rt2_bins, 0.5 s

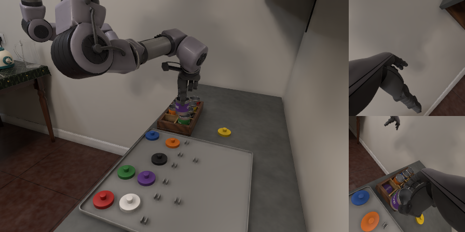R 324 -274 168, 0 0 -100, 70 71 0, 42, tips 15 18 124, 23 75 126, 5 75 125, -12 42 56, -28 40 51. L 454 349 131, 1 46 -89, -96 -25 -14, 96, tips 15 12 123, 26 -105 124, 5 -106 125, -16 -106 122, -40 -102 103. Base. Camera -246 -786 503, 64 61 -47, 71 -70 5

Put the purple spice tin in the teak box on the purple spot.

0 140 178 131 128 129 200 184 128 128 128 128 128 128 128 128 128 128 128 128 128 128 128 128 128 128 128 128 128 0 128 128 128 128 128 128 128 128 128 128 128 128 128 128 128 128 128 128
